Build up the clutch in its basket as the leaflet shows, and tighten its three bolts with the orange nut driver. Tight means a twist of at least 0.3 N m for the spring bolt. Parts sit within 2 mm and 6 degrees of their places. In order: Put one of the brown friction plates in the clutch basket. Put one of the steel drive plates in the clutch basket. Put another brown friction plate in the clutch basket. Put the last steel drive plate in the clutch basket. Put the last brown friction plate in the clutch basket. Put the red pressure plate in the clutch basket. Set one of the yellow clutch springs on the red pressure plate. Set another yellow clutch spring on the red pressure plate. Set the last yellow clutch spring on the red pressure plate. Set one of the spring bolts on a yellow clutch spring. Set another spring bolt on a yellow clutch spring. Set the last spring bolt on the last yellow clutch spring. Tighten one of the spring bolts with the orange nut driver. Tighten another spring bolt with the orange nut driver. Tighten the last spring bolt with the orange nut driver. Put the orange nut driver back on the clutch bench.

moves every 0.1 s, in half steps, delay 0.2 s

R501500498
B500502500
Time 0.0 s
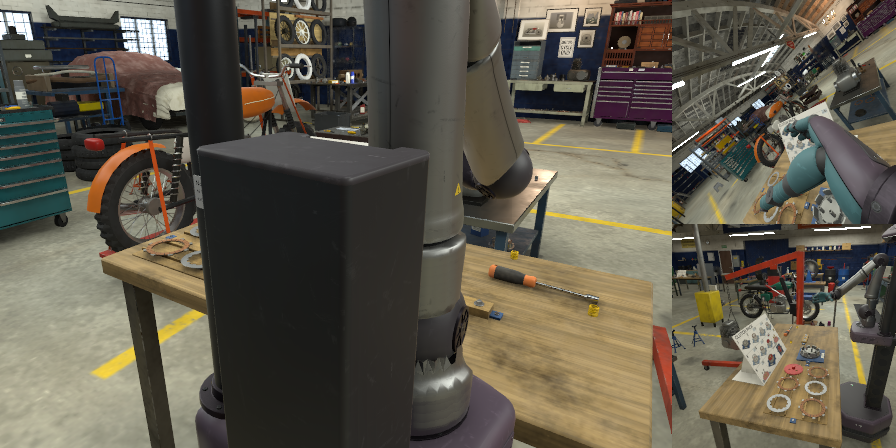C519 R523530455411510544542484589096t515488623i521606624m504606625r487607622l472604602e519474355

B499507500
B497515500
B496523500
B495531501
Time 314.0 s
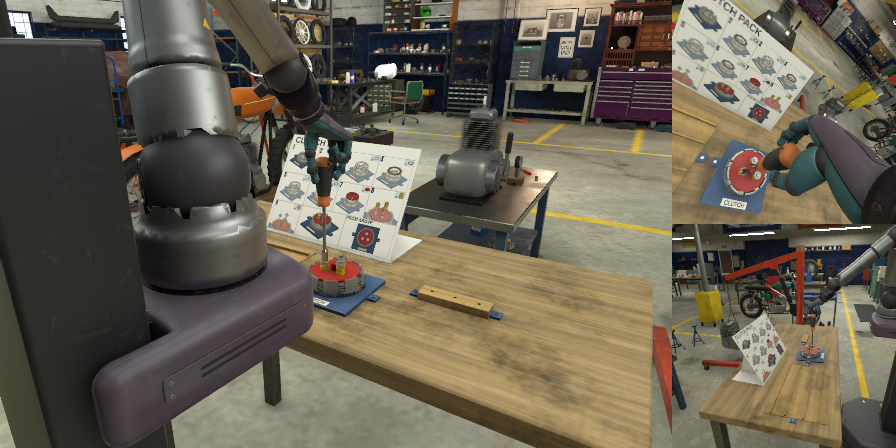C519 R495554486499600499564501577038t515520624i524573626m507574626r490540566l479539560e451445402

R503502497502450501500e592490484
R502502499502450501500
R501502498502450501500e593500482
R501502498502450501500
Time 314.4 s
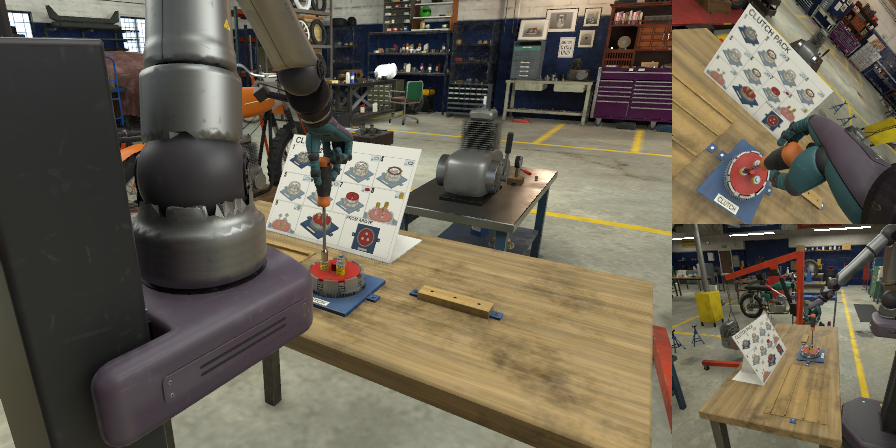C519 R495555486500600499540501592038t515520624i524573626m507574626r490540566l479539560e464443399

R501502498502450501500e584508485
R501502498502450501500
R501502498502446501500e578514492
R499506498502428501500
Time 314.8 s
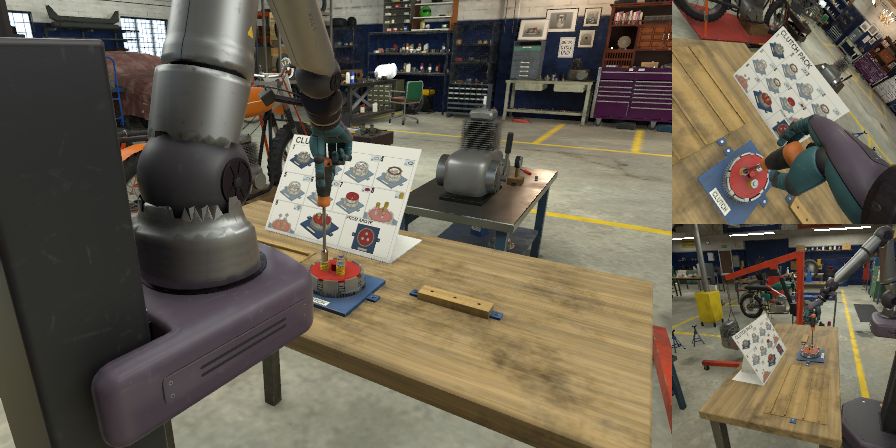C519 R495556486500600499514501599038t515520624i524573626m507574626r490540566l479539560e478443397

R501508498502408501500
R501508496501386502500
R503504497503368503500
R501500496503354503500
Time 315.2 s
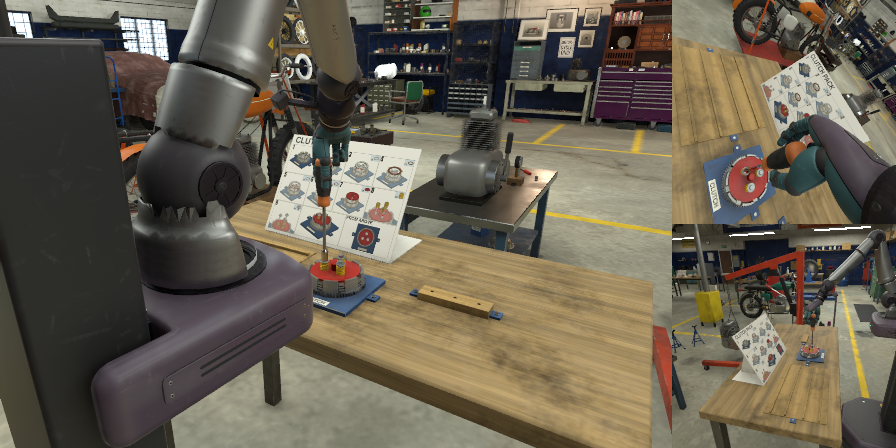C519 R495557486500600498477502597038t515520624i524573626m507574626r490540566l479539560e492446396

R502500494503346503500e591584566
R504500493502344501500
R504502493500344500500
R504502495500344500500
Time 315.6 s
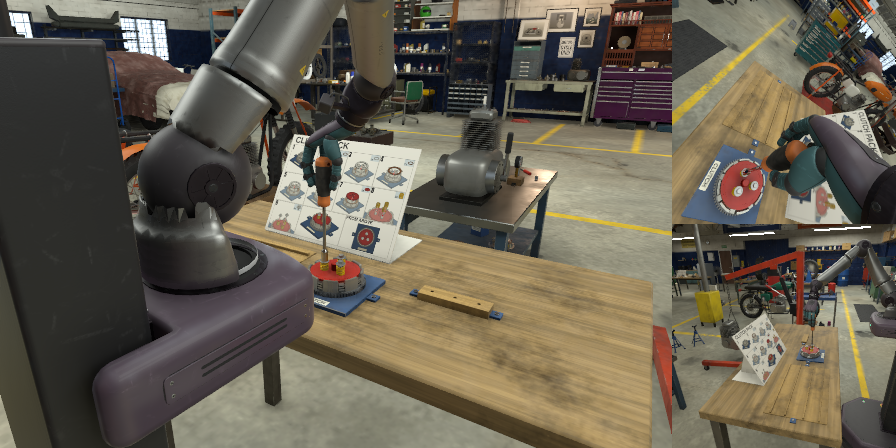C519 R494558486500600500417500555038t515520624i524573626m507574626r490540566l479539560e511457401

R504502495498342499500
R502502494498364499500t500505500i500494500m500494500
R501500496497410497500
R501500496497454497500t500505500i500494500m500494500
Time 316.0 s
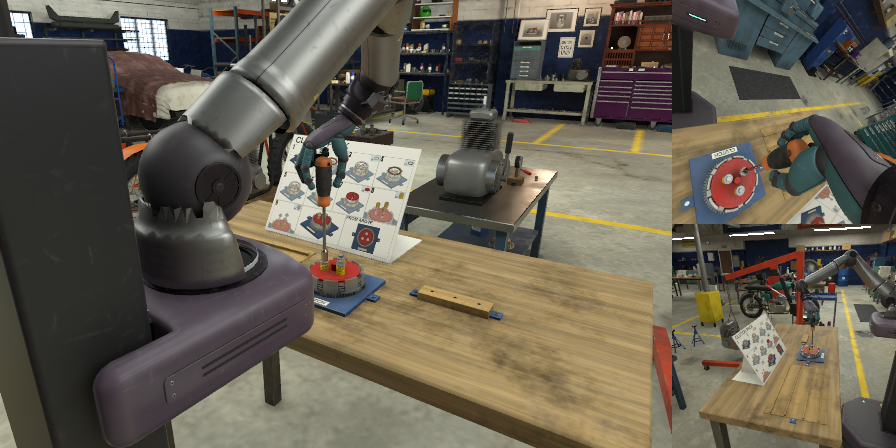C519 R495558486499600501404499473038t515520624i524573626m507574626r490540566l479539560e517471416

Rt500504500i500494500m500494500
Rt500501500i500498500m500499500
R501500498500498500500t500507498i499497498m499497498r500500499l500500499
Rt501515496i499495498m499495497r500500497l500500497
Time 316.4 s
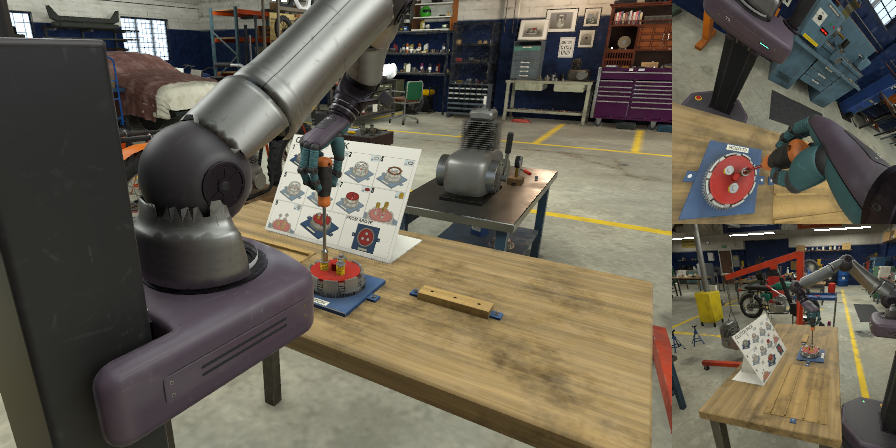C519 R495558486499600500421499439028t515524625i524567626m507567626r490540566l479539560e515476423

Rt502519495i499492498m499492497
R499496496t502517496r500500497l501501497
R499492496i499490498r500500497l501501497
R501488496
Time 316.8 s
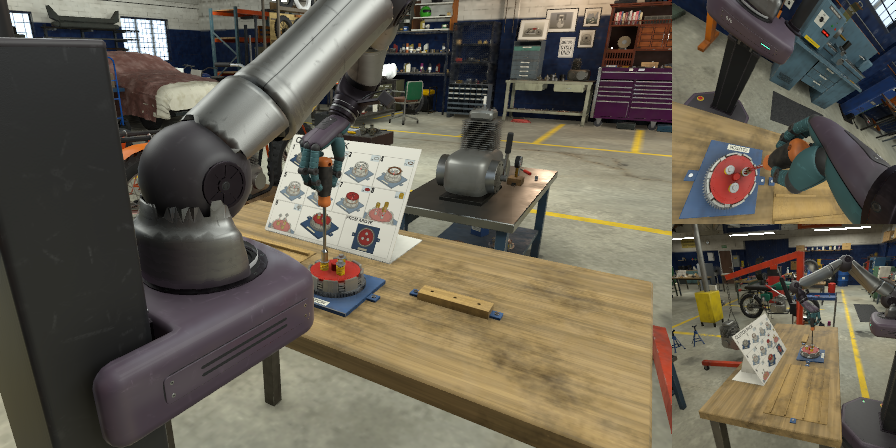C519 R495558486499600500422499438025t515526624i524566625m506567625r490540564l479539557e515476424

R504480495500498500500m500492497r500500497l500500498
R511476491500496500500
R521478485500492500500t501517495i498491497r500501497l500500498
R532482478500488500500
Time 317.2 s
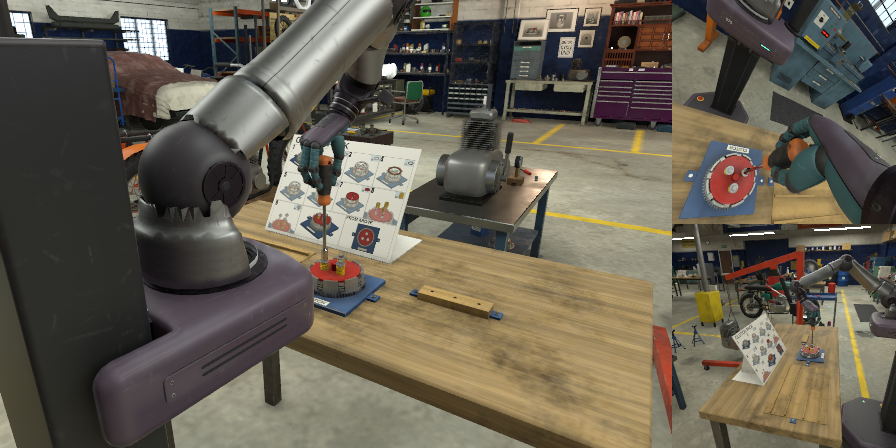C519 R495557486499600500422499438025t515526624i524566626m506566625r491540560l479540554e515475423

R539490474500486500500
R541494473500486500500r499501499l500501499
R534498477500488500500
R524498482500490500500
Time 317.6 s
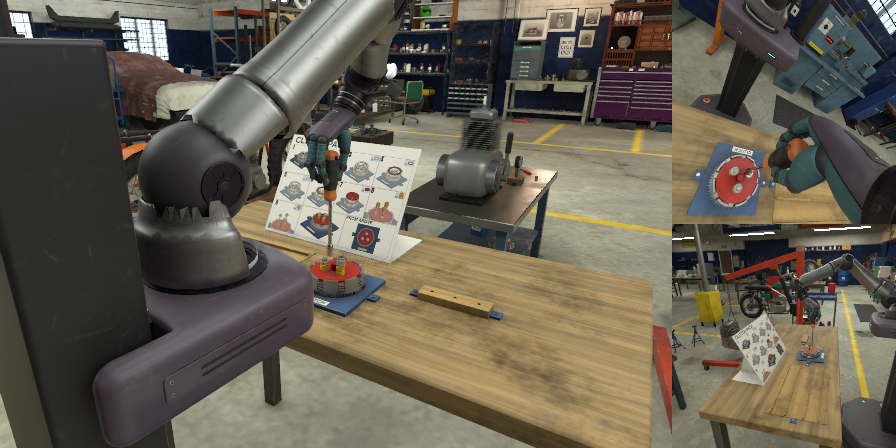C519 R499554483499600500425499434025t515526624i524566625m506566625r491541558l479540552e515474422

Rr500501499l500501499
hold
hold
R501498496
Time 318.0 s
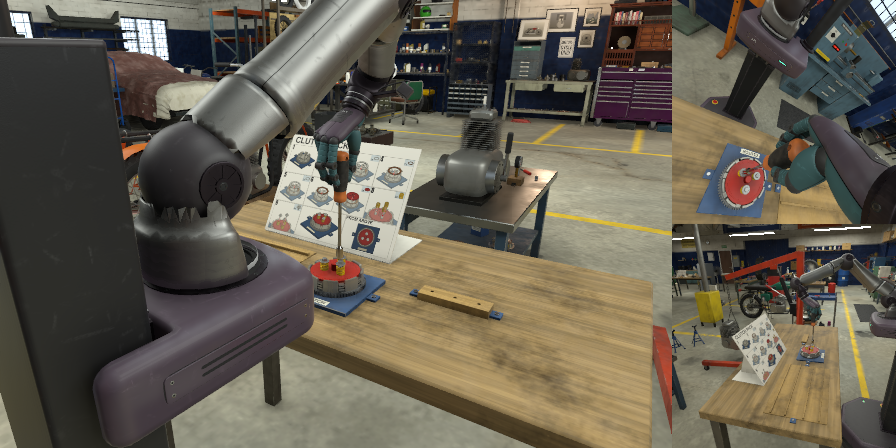C519 R503554480499600499429499429025t515526624i524566625m506566625r490542557l478541551e517474420

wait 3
R501500496
R499502498
R499504498
R499506498
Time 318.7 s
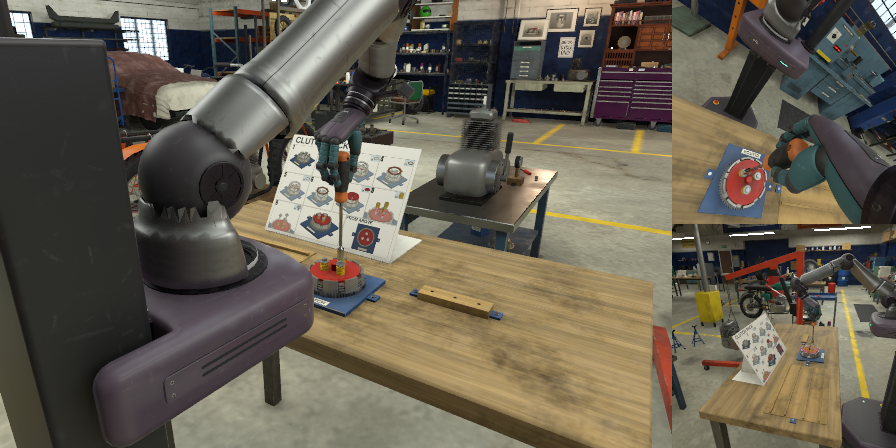C519 R504554480499600499430499429025t515526624i524566625m506566625r490542556l478542551e517474420

R501506496
R501506496
R501504496
R501504498
